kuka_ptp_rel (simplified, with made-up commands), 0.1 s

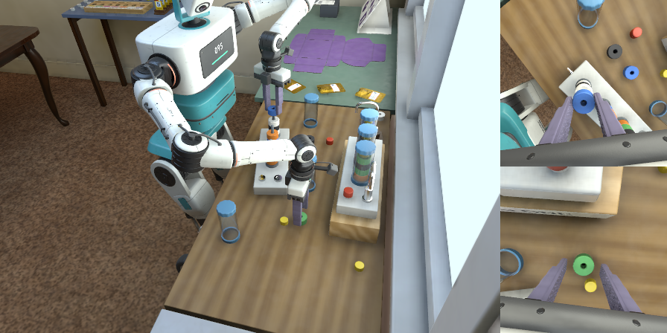R joints 80 38 -96 83 -96 77 -140, 518 -224 37, 0 0 -100, 9 -100 0, 64. L joints 109 35 -106 136 -83 75 -6, 280 112 164, 0 0 -100, 97 -25 0, 41. Torso joints 351. Base. Camera 795 -985 946, -38 65 -66, 89 45 -7

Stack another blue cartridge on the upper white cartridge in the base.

R: PTP_REL {A1 -0.62, A2 -0.03, A3 -0.10, A4 -0.35, A5 -0.29, A6 -0.78, A7 -0.22}
L: PTP_REL {A1 -0.99, A2 -0.35, A3 -0.87, A4 -0.11, A5 -1.58, A6 -0.49, A7 0.43}
L: GRIP(1.2)
